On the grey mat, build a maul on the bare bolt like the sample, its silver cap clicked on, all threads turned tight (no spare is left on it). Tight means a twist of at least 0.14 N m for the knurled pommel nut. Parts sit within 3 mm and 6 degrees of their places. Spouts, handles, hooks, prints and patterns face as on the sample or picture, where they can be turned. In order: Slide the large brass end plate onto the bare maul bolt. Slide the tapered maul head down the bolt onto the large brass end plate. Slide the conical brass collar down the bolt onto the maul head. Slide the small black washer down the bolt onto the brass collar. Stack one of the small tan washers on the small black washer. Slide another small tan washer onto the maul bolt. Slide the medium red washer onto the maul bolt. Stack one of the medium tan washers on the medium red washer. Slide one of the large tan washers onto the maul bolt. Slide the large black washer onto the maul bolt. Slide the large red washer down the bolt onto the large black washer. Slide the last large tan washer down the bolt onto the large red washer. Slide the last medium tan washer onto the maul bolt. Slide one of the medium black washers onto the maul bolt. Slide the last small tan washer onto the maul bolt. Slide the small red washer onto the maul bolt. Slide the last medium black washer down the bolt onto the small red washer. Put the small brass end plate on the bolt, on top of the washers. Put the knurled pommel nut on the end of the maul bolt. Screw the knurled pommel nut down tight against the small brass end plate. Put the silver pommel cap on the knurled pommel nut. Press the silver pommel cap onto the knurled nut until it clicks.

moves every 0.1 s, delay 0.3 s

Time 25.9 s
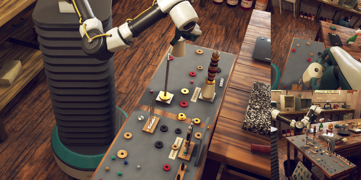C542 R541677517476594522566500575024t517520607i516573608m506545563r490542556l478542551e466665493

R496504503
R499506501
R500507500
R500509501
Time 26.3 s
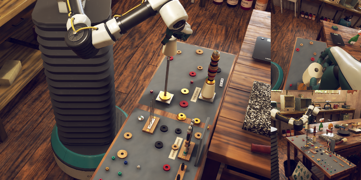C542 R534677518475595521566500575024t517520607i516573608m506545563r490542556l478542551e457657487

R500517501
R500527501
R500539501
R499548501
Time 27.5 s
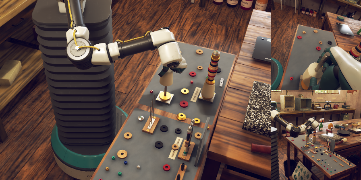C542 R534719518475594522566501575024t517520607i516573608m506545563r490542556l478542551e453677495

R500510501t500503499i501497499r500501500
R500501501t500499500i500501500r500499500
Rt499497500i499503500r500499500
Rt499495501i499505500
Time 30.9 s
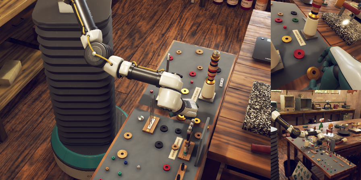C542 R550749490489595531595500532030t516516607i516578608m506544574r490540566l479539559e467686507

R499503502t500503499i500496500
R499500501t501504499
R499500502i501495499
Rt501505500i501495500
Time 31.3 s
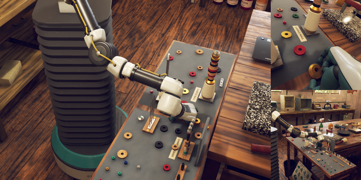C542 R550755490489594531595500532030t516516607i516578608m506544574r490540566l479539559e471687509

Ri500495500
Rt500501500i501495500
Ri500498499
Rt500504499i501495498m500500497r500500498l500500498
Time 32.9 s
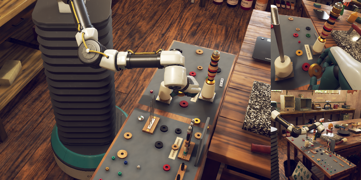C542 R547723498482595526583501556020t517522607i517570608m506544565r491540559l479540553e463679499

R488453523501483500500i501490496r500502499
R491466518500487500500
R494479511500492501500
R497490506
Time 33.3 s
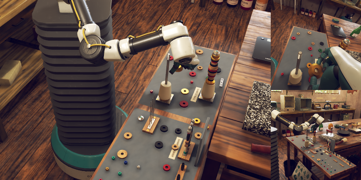C542 R542700508475595520562500578021t517522607i518570608m506545563r490541557l478541552e466673496

R499496502501499500500
hold
hold
R493498508
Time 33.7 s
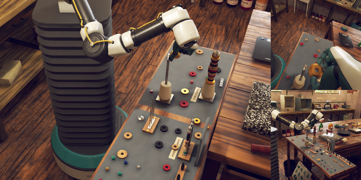C542 R539691512472595516552501585021t517522607i517570608m506545563r490542556l478542551e469671497

R488498515
R486499516
R488500513
R492502508
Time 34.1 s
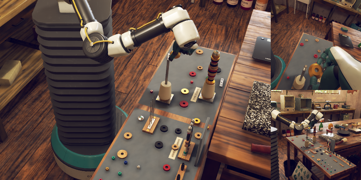C542 R539691513472595517552500586021t517522607i517570608m506545563r490543556l478542551e468671496

R496504505
R499506502
R500507501
R500510501
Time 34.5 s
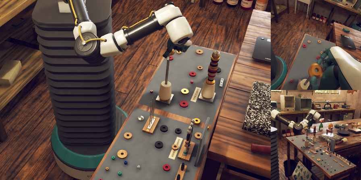C542 R534692518472595517552500586021t517522607i517570608m506545563r490543556l478542551e462669493

R499514502
R499525502
R500537501
R500547501
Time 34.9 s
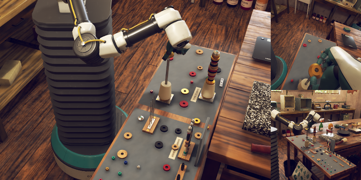C542 R534695518472595517552500585021t517522607i517570608m506545563r490543556l478542551e461670493

R500552501
R500553502
R500549502
R499536502
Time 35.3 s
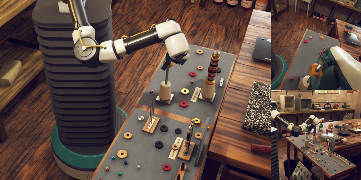C542 R534710518472595517552500585021t517522607i517570608m506545563r490543556l478542551e460677497

R499525501t499507498i501492497
Rt500502499i501497499
Rt500499500i500501500
Rt500496500i500503500
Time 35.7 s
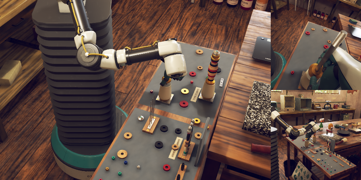C542 R534730518472595517552500585021t518522607i517570608m506545563r490543556l478542551e460687504

Rt498495501i499505500
Rt499495500
Rt499499500i499504500m500499505r500498503l500500502
Rm500498507r500498506l501498505
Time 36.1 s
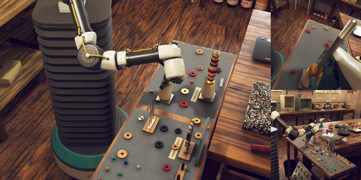C542 R534733518472595517552500586023t518520607i517572608m506545563r490543556l478542551e460688505

R504497499i500501500m500499509r500498506l500499503
R512494494r500500503l501498505
R518491484500501500500t500502499i500499499m500501505r500500505l500499505
R522488470500503500500t500505499i501495499m500500501r500500503l501499503
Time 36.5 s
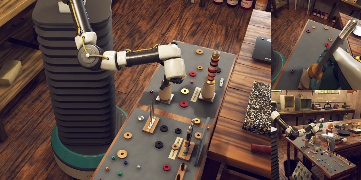C542 R534733518472595517552500586028t516517607i516577608m506544567r490541559l478541553e460688505

R517486457500505501500t500502499i500498499m500500501r500500503l500500502
R506486449500507500500t500504499i500496499m500500499r500500499l500500499
R497488453500508500500t500499500i500499500m500500501r500500501l500500501
R494490465499507500500t500503500i500495499m500500499r500500499l500500499
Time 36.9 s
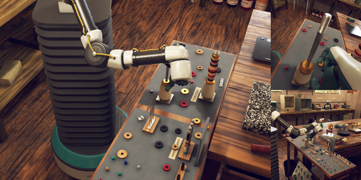C542 R539730514473595517553500585027t516518606i516576607m506544573r490540564l479539559e469686507

R495493480499504500500t500499501i500499501m500500501r500500501l500500501
R498496493t500503499i500496499m500500499r500500499l500500499
R499498500t501500500i500502501m500500501r500500501l500500501
R499498502
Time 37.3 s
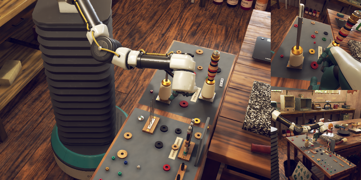C542 R542726493474594521562500579021t516521606i517572607m506543573r490540565l479539559e474678504

Rt500499501
hold
B497497503
B491492509
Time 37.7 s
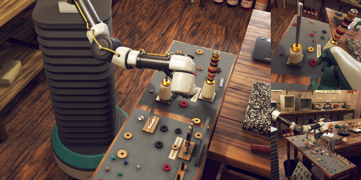C542 R542725491474594521562500578020t517523606i517571607m506543574r490540566l478539560e475677503

B484486515
B479481520
B475477524
B473475526
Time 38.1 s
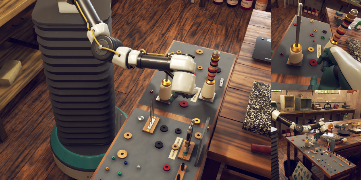C542 R542725491474594520561500579020t517522606i517572608m506543574r490540566l478539560e475677502

B472473527
B473474526
B475477524
B479481521
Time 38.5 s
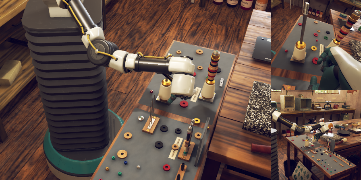C542 R539725488473594519556500583020t517522606i517572608m506543574r490540566l478539560e472677495

B484485516
B490491510
hold
hold
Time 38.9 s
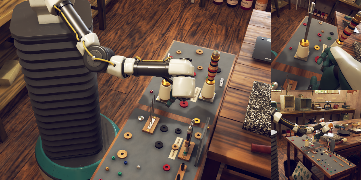C542 R537725486471594517549500587020t517522606i517572608m506543574r490540566l478539560e470677488

hold
hold
hold
hold
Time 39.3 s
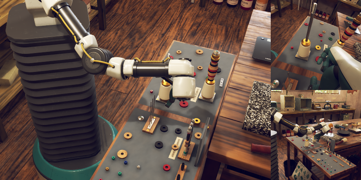C542 R537725485471594516548500588020t517522606i517572608m506543574r490540566l478539560e469677486

hold
hold
hold
hold
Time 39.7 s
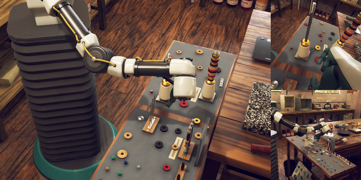C542 R537725485471594516548500588020t517522606i517572608m506543574r490540566l478539560e469677486

hold
R501504495497501495500
R505511488493501488500
R509520480490502481500
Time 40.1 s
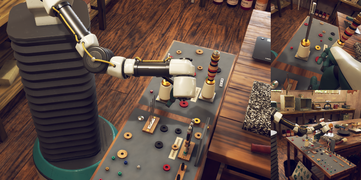C542 R537725485471594516548500588020t517522606i517572608m506543574r490540566l478539560e469677486

R511527475487502477500
R512535474486502476500
R511538476487502478500
R507534485491502485500
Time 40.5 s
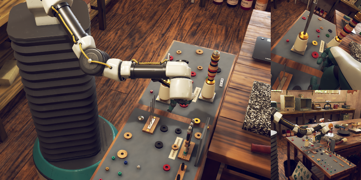C542 R540730481485598508549500587020t517522606i517572608m506543574r490540566l478539560e465678483

R503526494
R500515500
R499504502500500499500
R499498501
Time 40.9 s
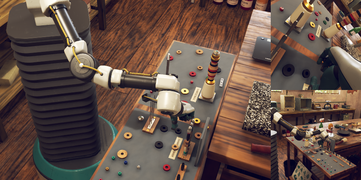C542 R545743471511599493552500586020t517522606i517572608m506543574r490540566l478539560e457682482

hold
hold
R499506501
R500514502499500500500
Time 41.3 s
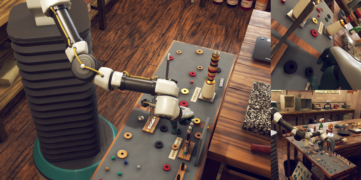C542 R546749470515599491552500585020t517522606i517572608m506543574r490540566l478539560e458684483

R500515502
R499511501
R499506501
R499503502t501505500i500495500
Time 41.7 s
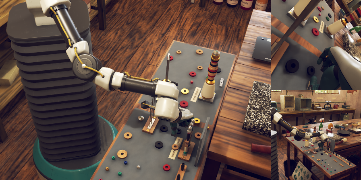C542 R546752470515599491552500585020t517522606i517572608m506543574r490540566l478539560e459684485

R498501501
R498500501i500495500
Ri500496501
Rt500501500i501496501
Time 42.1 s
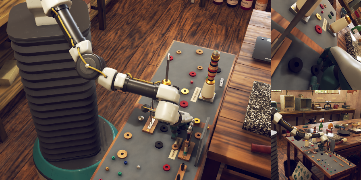C542 R547756470515598491552500585019t517523607i517571607m506543574r490540566l478539560e461685487

Rt500501500i501496501
Ri500500501
Rt500501499i500499499m500500499r500500499l501500499
R498496500t500503498i500497498m500500497r500500497l501500497
